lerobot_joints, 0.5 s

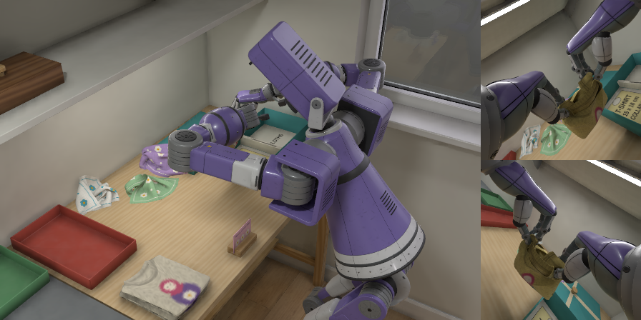R joints 125 82 -100 129 58 -34 37, 501 -218 262, 34 18 -92, 82 42 39, 4, tips 17 33 125, 22 52 126, 7 53 127, -12 47 122. L joints 121 16 -95 116 32 -74 87, 504 -123 261, 35 -16 -92, -84 39 -38, 0, tips 18 -34 124, 22 -49 125, 8 -48 125, -12 -47 122. Torso joints 424. Base. Camera -459 1295 1281, 44 -70 -55, -85 -53 0
{"right_j1.pos": 125.3, "right_j2.pos": 82.3, "right_j3.pos": -100.4, "right_j4.pos": 129.0, "right_j5.pos": 58.3, "right_j6.pos": -33.8, "right_j7.pos": 37.3, "right_grip.pos": 5, "right_thumb_x.pos": 16.6, "right_thumb_y.pos": 33.0, "right_thumb_z.pos": 125.0, "right_index_x.pos": 21.8, "right_index_y.pos": 51.8, "right_index_z.pos": 126.1, "right_middle_x.pos": 6.9, "right_middle_y.pos": 52.8, "right_middle_z.pos": 127.3, "right_ring_x.pos": -12.3, "right_ring_y.pos": 46.8, "right_ring_z.pos": 121.7, "left_j1.pos": 121.2, "left_j2.pos": 15.9, "left_j3.pos": -95.4, "left_j4.pos": 115.8, "left_j5.pos": 32.3, "left_j6.pos": -74.0, "left_j7.pos": 86.9, "left_grip.pos": 0, "left_thumb_x.pos": 17.6, "left_thumb_y.pos": -33.7, "left_thumb_z.pos": 124.2, "left_index_x.pos": 21.8, "left_index_y.pos": -49.0, "left_index_z.pos": 125.1, "left_middle_x.pos": 7.8, "left_middle_y.pos": -48.0, "left_middle_z.pos": 125.5, "left_ring_x.pos": -12.4, "left_ring_y.pos": -47.1, "left_ring_z.pos": 121.8, "t1.pos": 423.9, "forward.pos": 0.0, "left.pos": 0.0, "turn_left.pos": 0.0}

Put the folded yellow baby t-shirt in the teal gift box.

{"right_j1.pos": 126.3, "right_j2.pos": 93.4, "right_j3.pos": -100.8, "right_j4.pos": 122.9, "right_j5.pos": 84.5, "right_j6.pos": -30.4, "right_j7.pos": 5.3, "right_grip.pos": 0, "right_thumb_x.pos": 18.9, "right_thumb_y.pos": 69.1, "right_thumb_z.pos": 108.6, "right_index_x.pos": 18.5, "right_index_y.pos": 29.3, "right_index_z.pos": 114.9, "right_middle_x.pos": 4.8, "right_middle_y.pos": 39.8, "right_middle_z.pos": 119.9, "right_ring_x.pos": -12.3, "right_ring_y.pos": 47.1, "right_ring_z.pos": 121.7, "left_j1.pos": 120.2, "left_j2.pos": 0.8, "left_j3.pos": -94.8, "left_j4.pos": 104.4, "left_j5.pos": 32.4, "left_j6.pos": -77.3, "left_j7.pos": 88.7, "left_grip.pos": 0, "left_thumb_x.pos": 19.0, "left_thumb_y.pos": -66.8, "left_thumb_z.pos": 108.7, "left_index_x.pos": 18.7, "left_index_y.pos": -31.1, "left_index_z.pos": 116.1, "left_middle_x.pos": 4.7, "left_middle_y.pos": -37.2, "left_middle_z.pos": 119.4, "left_ring_x.pos": -12.3, "left_ring_y.pos": -47.4, "left_ring_z.pos": 121.8, "t1.pos": 425.2, "forward.pos": 0.1, "left.pos": -0.1, "turn_left.pos": 0.0}
